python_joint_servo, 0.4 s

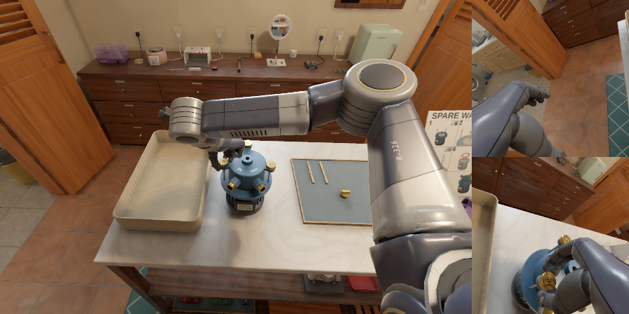R joints 11 102 -101 85 71 -98 118, 520 -58 205, 0 0 -100, 69 -72 0, 30, tips 15 24 124, 24 69 125, 6 69 125, -10 42 56, -22 42 51. L joints 95 86 -58 113 76 -91 33, 378 441 308, 0 0 -100, -94 -35 0, 96, tips 15 12 123, 21 -106 124, 4 -106 125, -13 -107 122, -28 -104 102. Torso joints 631. Base. Head -12 45. Camera 100 -2 640, 70 -15 -70, -21 -98 1
right.servo_j([0.195, 1.785, -1.758, 1.483, 1.245, -1.707, 2.062])
right.gripper.move(0.030)
right.move_thumb(0.015, 0.024, 0.124)
right.move_index(0.024, 0.069, 0.125)
right.move_middle(0.006, 0.069, 0.125)
right.move_ring(-0.010, 0.042, 0.056)
right.move_little(-0.022, 0.042, 0.051)
left.servo_j([1.660, 1.501, -1.010, 1.969, 1.335, -1.589, 0.568])
left.gripper.move(0.096)
left.move_thumb(0.015, 0.012, 0.123)
left.move_index(0.021, -0.106, 0.124)
left.move_middle(0.004, -0.106, 0.125)
left.move_ring(-0.013, -0.107, 0.122)
left.move_little(-0.028, -0.104, 0.102)
torso.move(0.631)
base.move(0.000, 0.000, 0.000)
head.move(-0.207, 0.787)

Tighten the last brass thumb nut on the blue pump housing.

right.servo_j([0.382, 1.804, -1.737, 1.678, 1.143, -1.409, 1.680])
right.gripper.move(0.031)
right.move_index(0.024, 0.070, 0.125)
right.move_ring(-0.010, 0.041, 0.063)
right.move_little(-0.021, 0.039, 0.057)
left.servo_j([1.660, 1.503, -1.008, 1.971, 1.336, -1.590, 0.571])
